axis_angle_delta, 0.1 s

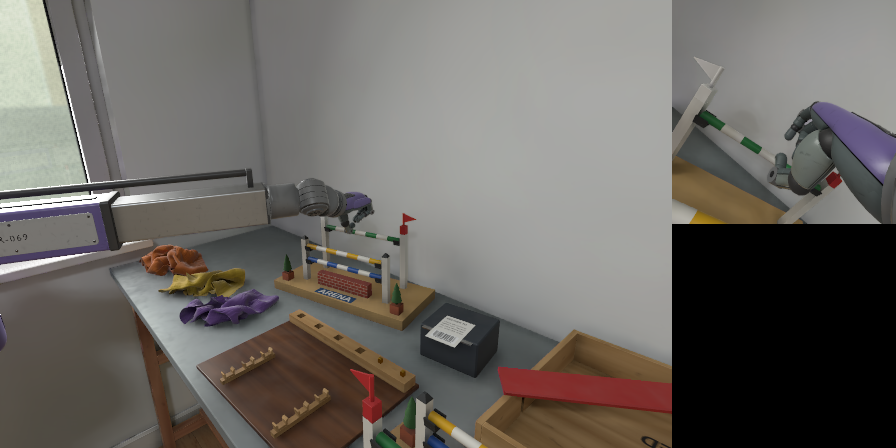R 841 -440 190, 50 0 -87, 86 -5 50, 8, tips 18 29 104, 18 67 105, 6 36 86, -8 31 78, -18 32 70. Base. Camera -5 -992 512, 77 57 -30, 58 -81 -4

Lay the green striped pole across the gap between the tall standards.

position: -2.2 1.2 1.3; gripper: 2.1; thumb: -0.1 -1.0 0.2; index: -0.1 1.0 0.0; middle: 0.0 0.0 0.0; ring: 0.0 0.0 -0.1; little: 0.0 0.0 0.0
base: 0.0 0.0 0.0
